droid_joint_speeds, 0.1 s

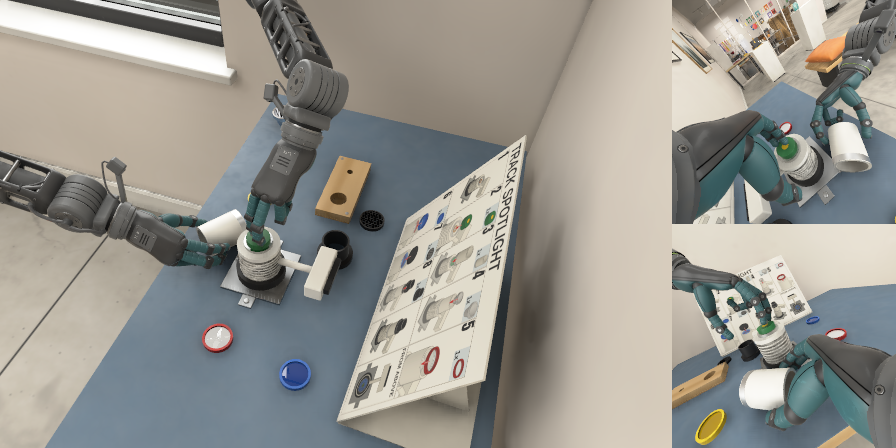R joints -21 26 -23 98 18 -5 64, 406 -130 33, 30 77 -57, 93 -36 1, 62, tips 15 8 124, 24 85 126, 6 86 125, -10 40 66. L joints 36 4 -47 68 57 -66 -50, 513 -82 116, -3 -3 -100, -9 100 -3, 69, tips 15 -8 125, 24 -88 126, 5 -97 127, -10 -40 66. Torso joints 503. Base. Camera 893 -536 788, -32 56 -76, 84 54 4

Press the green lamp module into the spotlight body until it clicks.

[0.01, 0.00, 0.00, -0.01, 0.00, 0.00, 0.00, 0.40, 0.000, -0.048, 0.000, 0.000, 0.036, -0.001, 0.000, 0.047, 0.000, 0.000, 0.000, 0.000, 0.13, 0.24, 0.21, 0.11, -0.06, -0.11, 0.34, 0.18, 0.000, 0.000, 0.000, 0.000, 0.000, 0.000, 0.009, 0.048, 0.005, 0.000, 0.000, 0.000, 0.002, 0.000, 0.000, 0.00]
